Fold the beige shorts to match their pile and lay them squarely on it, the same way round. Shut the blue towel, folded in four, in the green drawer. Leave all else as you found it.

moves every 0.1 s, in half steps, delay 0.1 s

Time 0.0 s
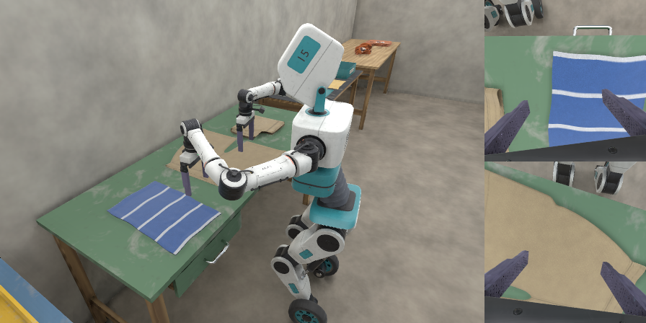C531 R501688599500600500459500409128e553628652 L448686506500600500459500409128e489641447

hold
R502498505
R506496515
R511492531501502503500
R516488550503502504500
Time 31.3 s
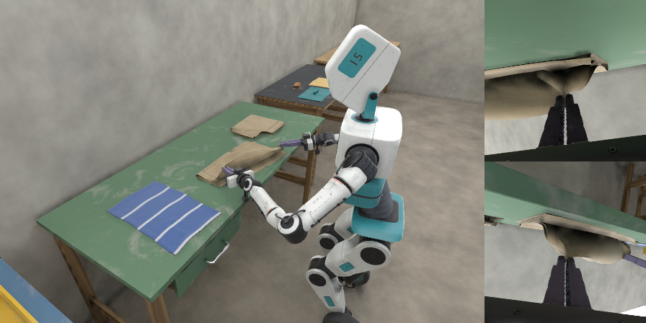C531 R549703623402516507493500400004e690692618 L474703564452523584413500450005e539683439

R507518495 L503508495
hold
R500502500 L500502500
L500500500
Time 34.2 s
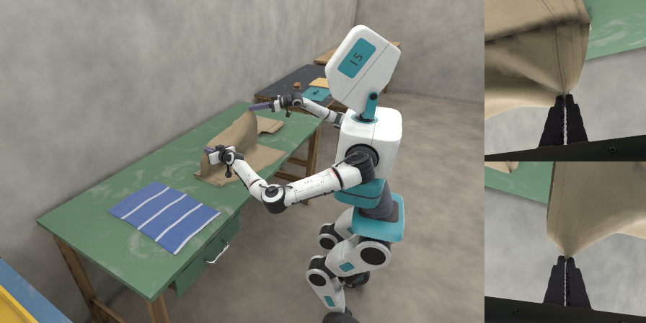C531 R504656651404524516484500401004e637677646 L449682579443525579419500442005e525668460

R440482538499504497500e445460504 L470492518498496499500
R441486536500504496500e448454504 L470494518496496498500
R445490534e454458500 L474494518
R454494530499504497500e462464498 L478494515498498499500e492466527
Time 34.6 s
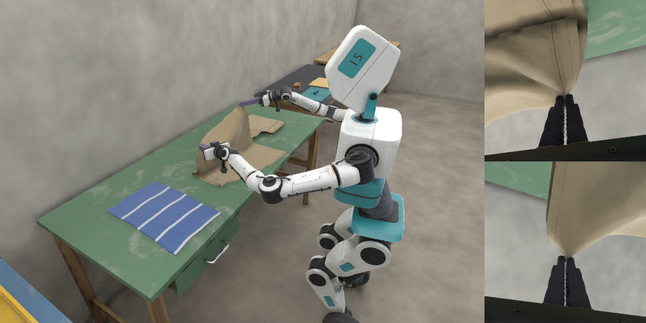C531 R491653659405527518481500402004e624667648 L443680584442527577420500440005e523663468

R468498521e474474497 L482496508e492468519
R480500512e485484499 L488496505e496480511
Re497492501
R499500502
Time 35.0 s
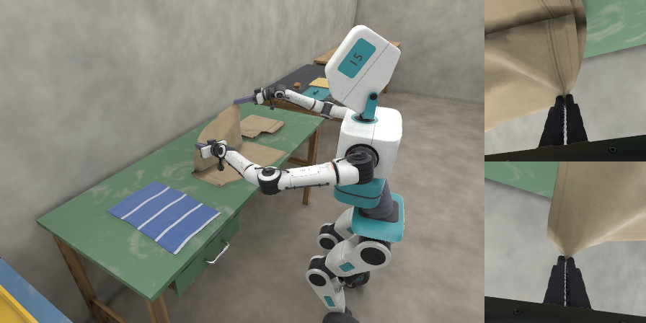C531 R484652663406528520479500402004e618661647 L440680585441528576421500439005e522657472

hold
hold
hold
hold
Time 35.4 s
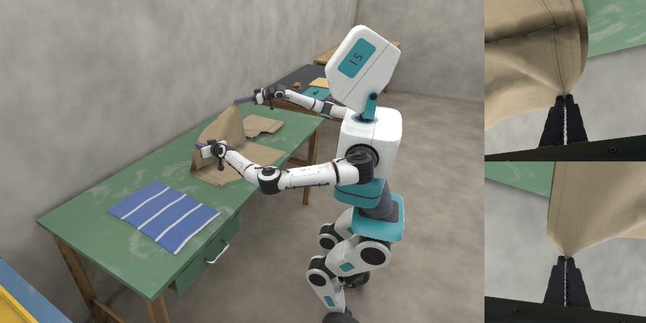C531 R484652664406528520479500402004e618660647 L440680585441528576421500439005e522656472

hold
hold
hold
hold
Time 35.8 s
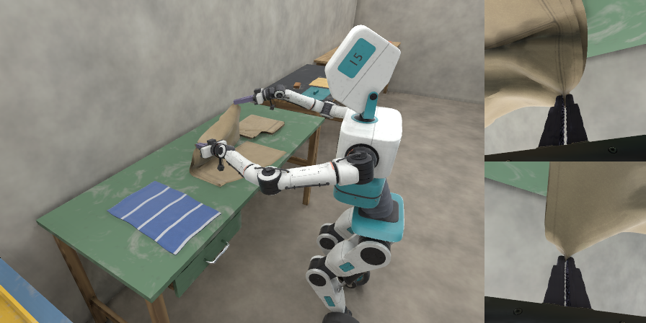C531 R484652664406528520479500402004e618660647 L440680585441528576421500439005e522656472

hold
hold
hold
hold
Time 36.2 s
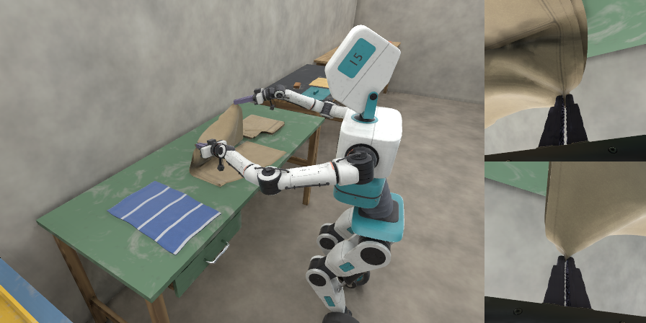C531 R484652664406528520479500402004e618660647 L440680585441528576421500439005e522656472

hold
hold
hold
hold
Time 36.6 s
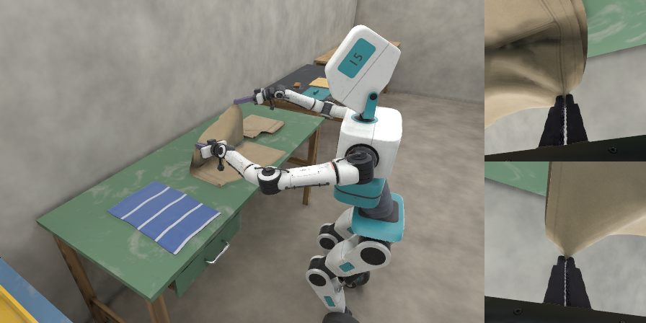C531 R484652664406528520479500402004e618660647 L440680585441528576421500439005e522656472

hold
hold
hold
hold
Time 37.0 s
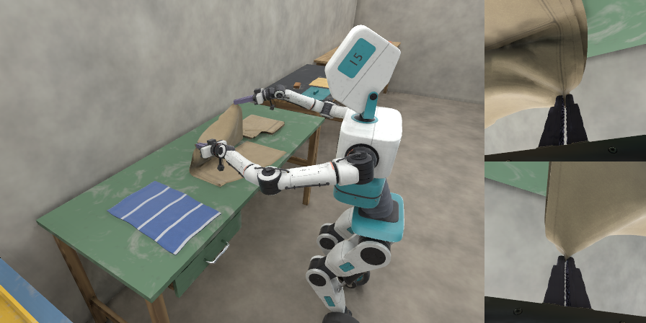C531 R484652664406528520479500402004e618660647 L440680585441528576421500439005e522656472

hold
hold
hold
hold
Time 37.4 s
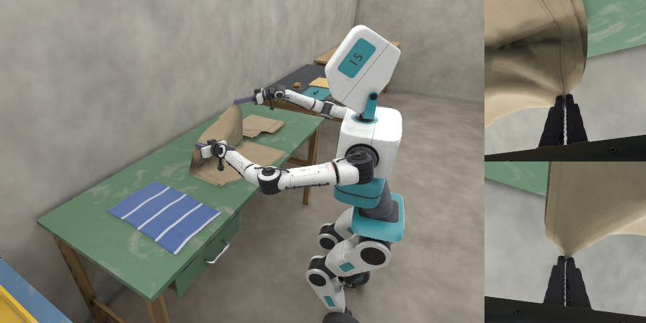C531 R484652664406528520479500402004e618660647 L440680585441528576421500439005e522656472

hold
hold
hold
hold
R505502498 L501500498
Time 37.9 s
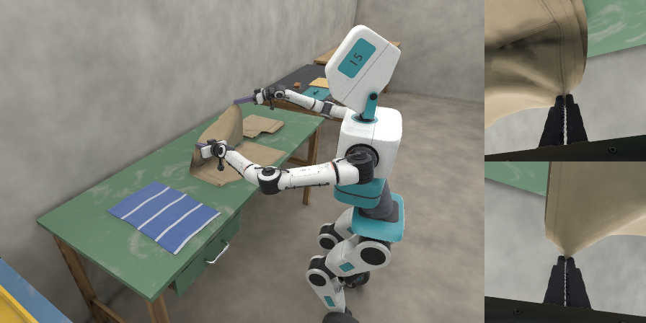C531 R484652664406528520479500402004e618660647 L440680585441528576421500439005e522656472

R513504493 L506502497
R524510486501498503500 L511506492
R532514479 L516506488502502501500
R538518475500496504500 L519508485
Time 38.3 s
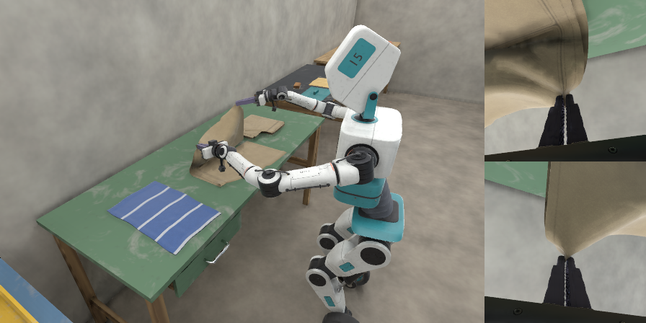C531 R488654661406527519480500402004e621662648 L441680584442528576421500439005e522658471

R542522473502496505500 L521510486502502501500
R545526472502496505500 L523510487502504501500
R545526472501496503500 L524510486502504501500
R542528473501496503500 L522512485502502501500
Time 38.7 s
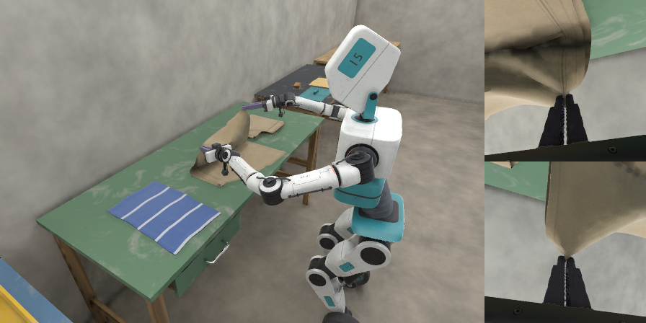C531 R498659655404523517482500402004e632666650 L446683581443526578419500441005e523662465

R542532473501496503500 L521514486502502501500
R541534475501496503500 L523514487502504501500
R539534474499496502500 L522514485
R538536475499496502500 L521514486502502501500
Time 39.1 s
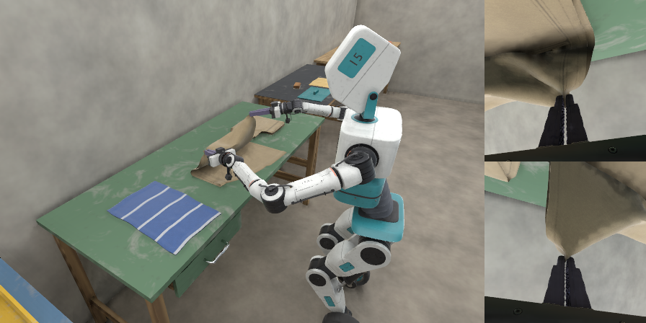C531 R507666649403521515485500401004e644668651 L451686578445525579418500443005e525667459

R538538477501496503500 L520516488504502502500
R536540476501496503500e542522489 L520516488504502502500
R536540476501496503500e540536481 L521518486501504503500
R536540476501496503500e541542475 L518518487
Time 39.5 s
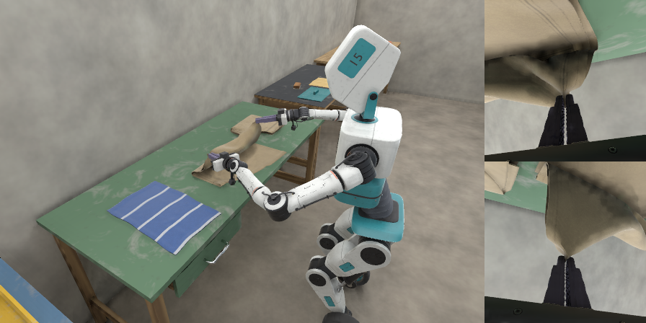C531 R516675644403519512488500401004e654671649 L456689575446523581417500444005e527672455

R536542476499496502500e540546469 L518518487502502501500
R535542478499498502500e540548465 L520520488502502501500
R535542478501498503500e537548461 L518520487502504501500
R535542478e537548457 L518518487
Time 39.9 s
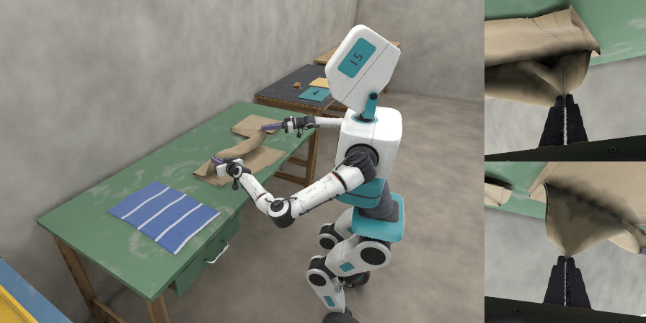C531 R524684639402518509491500400004e663681643 L460694572447522582416500446005e530676451

R534544480e536540458 L520518488500502500500
R532544479e535528465 L519520490498502499500
R532544479500498500500e534522466 L517522489498504499500
R532544479e535524460 L518524487496504498500
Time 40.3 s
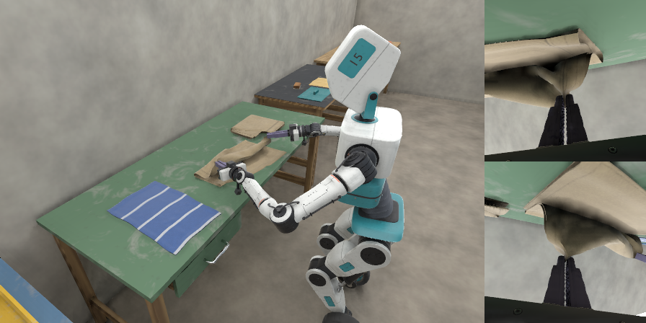C531 R532694634402517509491500400004e671690634 L465698570449522583415500448005e533679447

R531546481e534522459 L519522490496504498500
R527542483e529516463 L516518491496502498500
R522536485e524510472 L514516492496502498500
R516524488e517506482 L510512494
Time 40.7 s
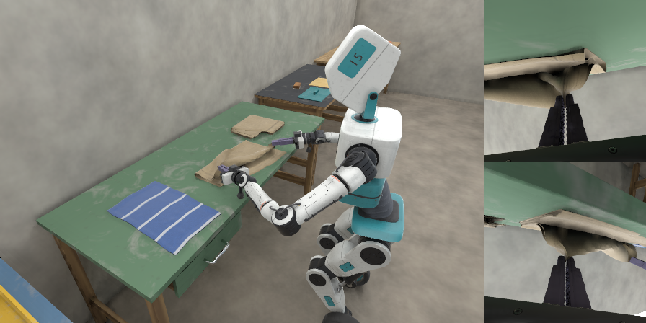C531 R538703630402517508492500400004e679694625 L468702568451525584414500449005e534679444

R510516494498498499500e510502490 L506508497498502499500
Re505498498
R501502498
hold
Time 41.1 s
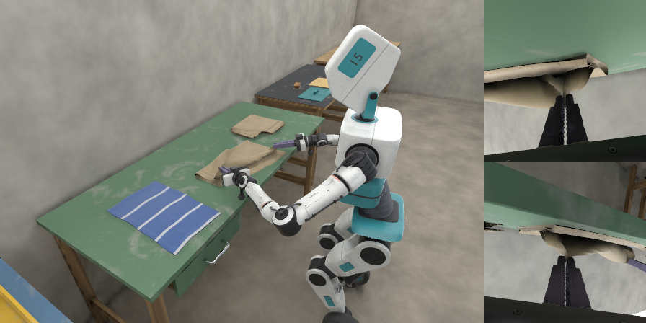C531 R540706629402517507493500400004e682695622 L470704567452526584413500450005e534678443

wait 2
R502498501500500500540 L501498498500500500540
R505490503501500503540 L501494494502500501540
R508482502500500504540 L503490490502500501540
R511478501500500504540 L504486489502500501540
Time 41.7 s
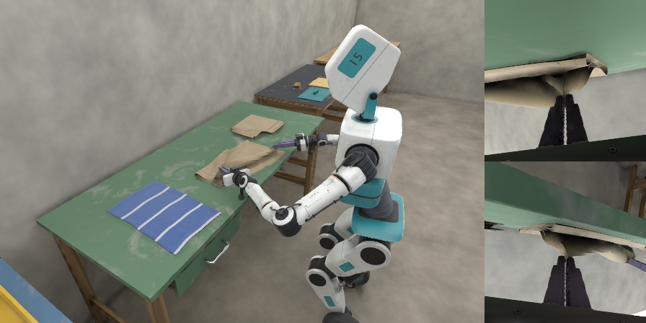C531 R541706629402516507493500400004e682695622 L470704566452526584413500450005e534678442

R510478503501500503539 L503486490504500500538
R505488503501500503500 L501492494
L501498498500500500500
R500500500
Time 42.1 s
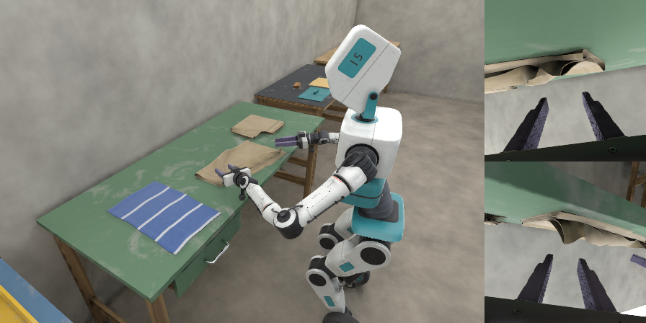C531 R542702629401514507493500400044e684693622 L470701564452524584413501450060e535678440

L500500500
hold
hold
hold
R504498500 L505498496
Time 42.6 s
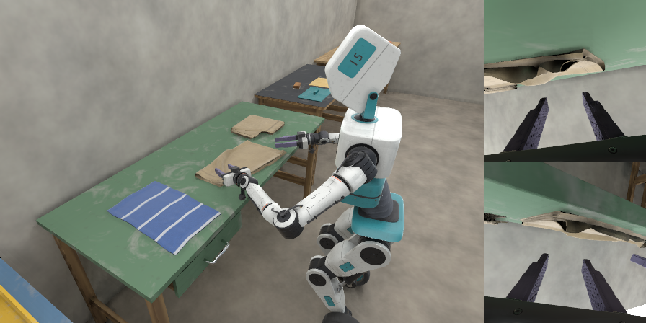C531 R542702629401514507493500400060e684694622 L470701564452524584413500450060e535678440

R510494499499500497500 L509494491498500499500
R521488495500500496500 L517490482496500498500
R530484496501500494500 L523486474495500497500
R532482495499500493500 L527486471493500496500
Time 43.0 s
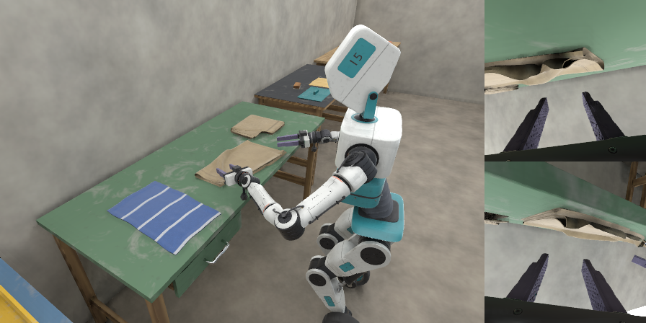C531 R546700629402516507493500400060e687691622 L473700561452526584413500450060e536676437

R529484493499500493500 L524486472493500496500
R521488495 L518490480
R513492498499500497500 L511494488498500499500
L505498496
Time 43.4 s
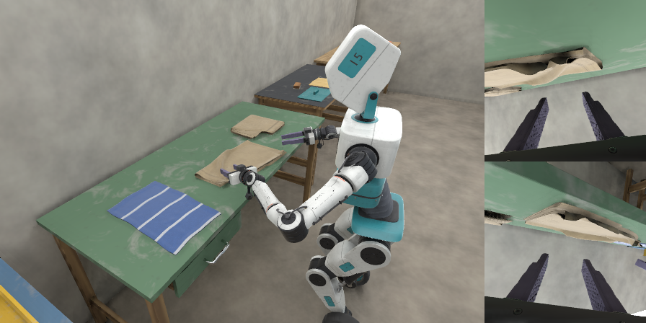C531 R552697628402520507493500400060e692685624 L478697556452530582413500450060e537672430

hold
R500500500
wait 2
R498498504498504499500 L499498497499498497500
R493498508497506496500e488508505 L498496495500494496500
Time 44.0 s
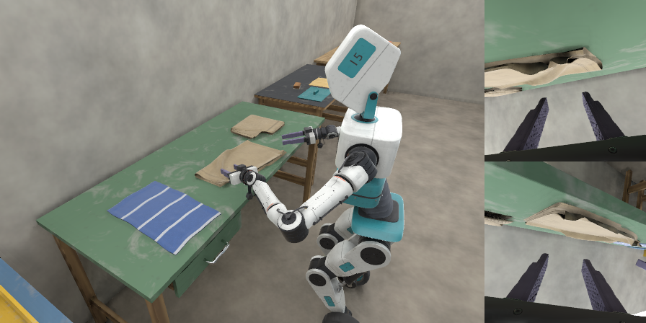C531 R552696628403521507493500400060e693684624 L478697555452531582413500450060e537672430

R487496516494512490500 L500492488501488489500
R481494522491518484500 L499490486502484483500
R478494524487522482500 L495486479502480480500
R476494528486524479500 L496488477501478478500
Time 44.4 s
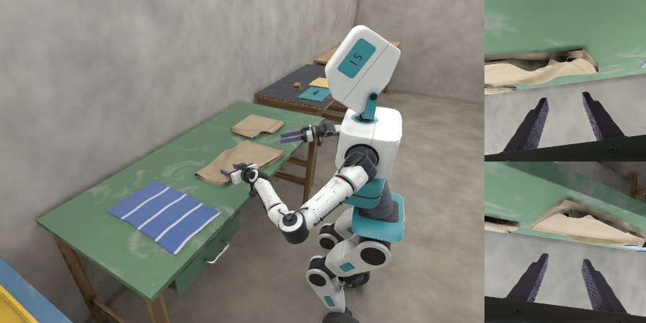C531 R549696631405529515483496401060e687688626 L478695553448534579418508443060e538673429

R478494529487524477500 L496486477502476476500
R483494527487526477500 L496486477502476476500
R487496525486526479500 L498486478502476476500
R489494521486526479500 L498486478502476476500
